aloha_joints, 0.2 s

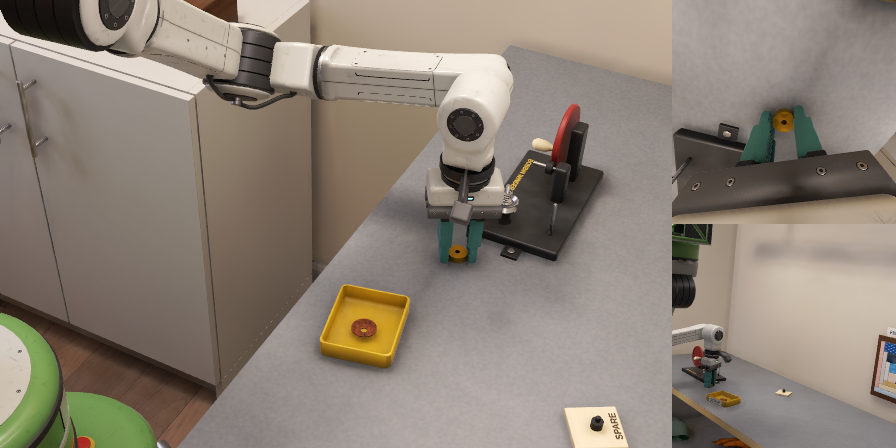R joints 90 -51 -97 94 -51 -98 -113, 697 261 14, 0 0 -100, -92 -40 0, 27. Torso joints 465. Base. Camera 945 -782 914, -29 72 -63, 92 38 1
[1.570, -0.885, -1.695, 1.648, -0.890, -1.715, -1.964, 0.28, 0.465, 0.000, 0.000, 0.000]

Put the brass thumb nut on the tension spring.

[1.572, -0.893, -1.703, 1.657, -0.898, -1.728, -1.969, 0.26, 0.465, 0.000, 0.000, 0.000]
